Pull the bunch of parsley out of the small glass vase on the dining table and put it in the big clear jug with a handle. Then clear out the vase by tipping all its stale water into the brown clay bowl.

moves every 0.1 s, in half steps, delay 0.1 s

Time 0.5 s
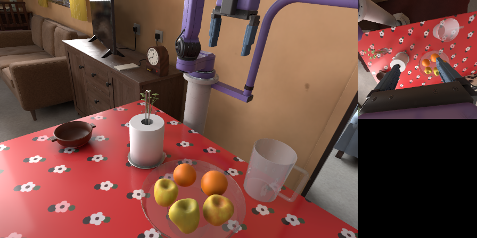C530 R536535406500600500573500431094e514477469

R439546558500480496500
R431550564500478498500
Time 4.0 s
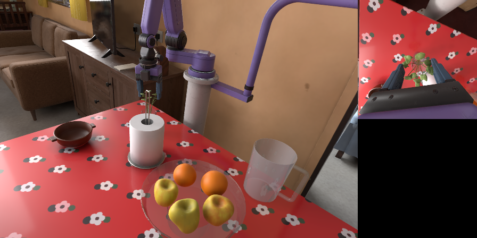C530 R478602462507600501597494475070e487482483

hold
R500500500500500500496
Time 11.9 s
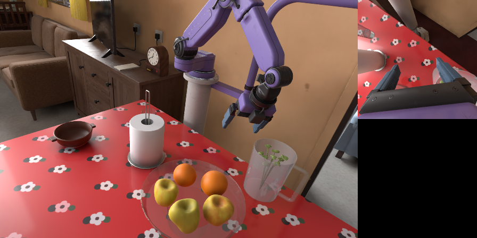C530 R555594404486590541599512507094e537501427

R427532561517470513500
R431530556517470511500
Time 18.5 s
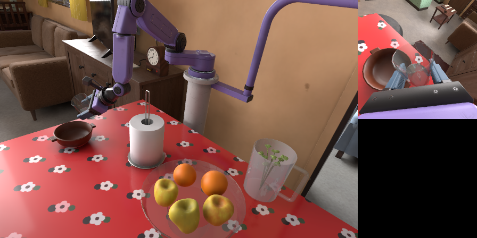C530 R413615445423559524495457590060e464515443

R502500502506500495500
R502502504511500493500
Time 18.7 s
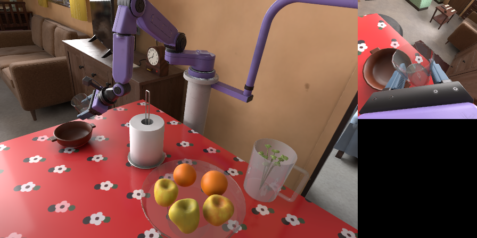C530 R413615445423559524495457590060e464515443

R505506506519500488500
R507508509527500486500
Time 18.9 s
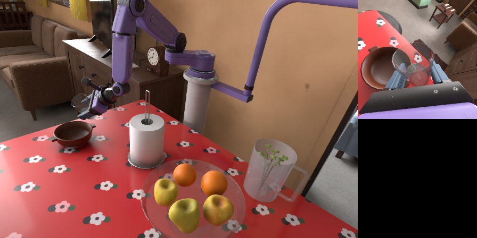C530 R413615446425560526493453588060e464515443

R507506509533500483500
R507502507532500481500
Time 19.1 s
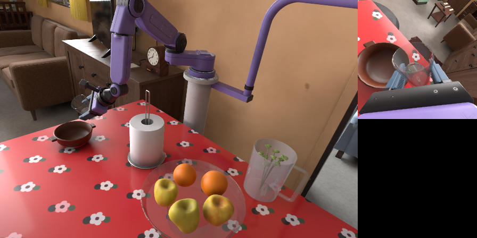C530 R414616447428561532491445583060e464515441

R507500507530500481500
R505498506531500483500
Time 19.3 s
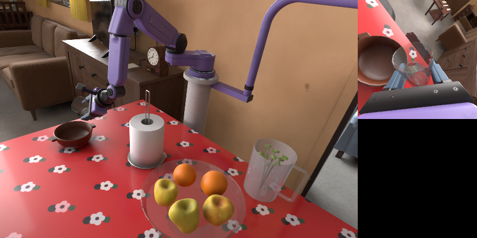C530 R415616448433562540486436576060e463516439

R502496504529500483500
R502496504527500484500
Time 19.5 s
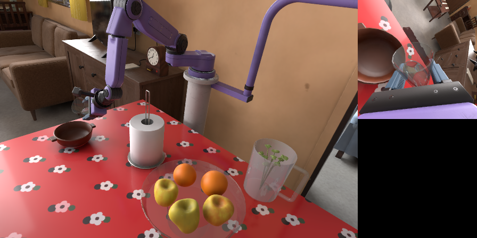C530 R415616448437561548482429568060e463517437

R502496502527498486500
R500496500527498486500
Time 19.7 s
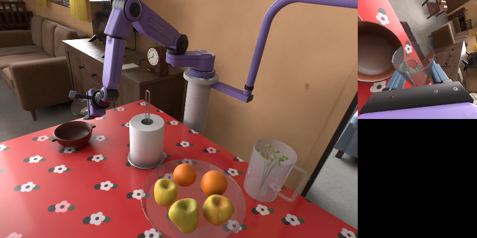C530 R415616449441560554477424560060e462518436

R500496500527500486500
R500498500527500486500
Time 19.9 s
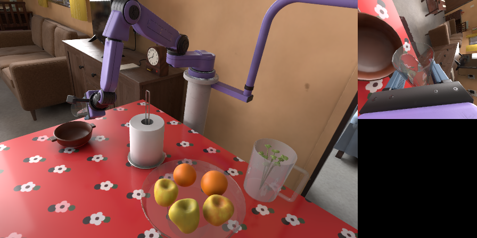C530 R415615449444557559472419552060e462519434

R498498496525500486500
R498496496525500486500
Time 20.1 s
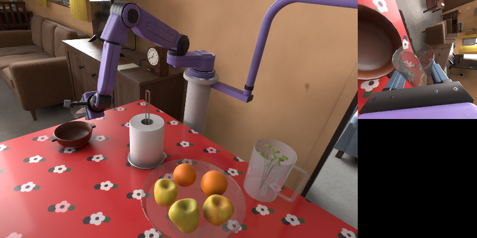C530 R415615449447554565467416543060e461522432

R497496494527500486500
R497496494527500486500
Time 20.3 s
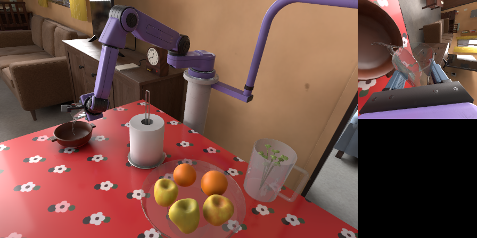C530 R415615448450551570463414535060e461525430

R497494492527500486500
R495492490527498484500
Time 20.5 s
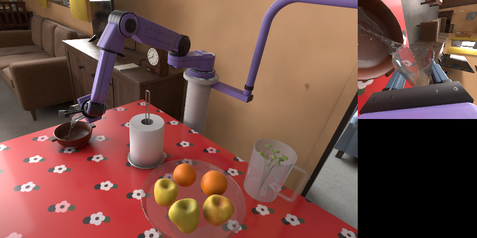C530 R415615448453546576458413526060e460528429

R493490489529500483500
R491486487531500483500
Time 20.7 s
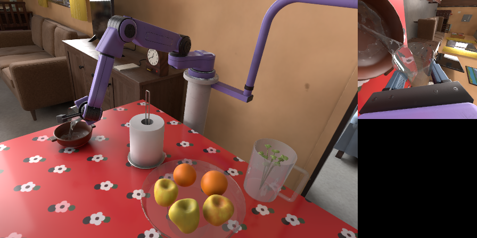C530 R414614447456541580452414517060e460532427

R491484485533500483500
R493484485531500483500
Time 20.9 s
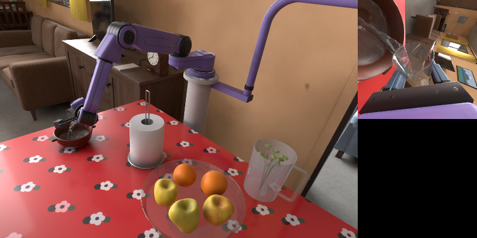C530 R413612445458534584446416507060e460536426

R495488488521500488500
R495492492513498493500
